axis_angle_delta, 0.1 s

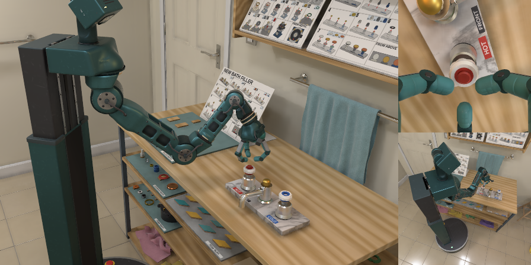R 553 172 143, 0 0 -100, -99 13 0, 28, tips 0 -22 136, 19 11 136, -19 11 136. Base. Camera 695 -1209 899, -22 88 -42, 97 24 1

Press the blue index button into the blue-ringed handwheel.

position: 0.0 0.0 0.1; gripper: 2.8; thumb: 0.0 0.0 0.0; index: -0.1 0.0 0.0; middle: 0.0 0.0 -0.1
base: 0.0 0.0 0.0
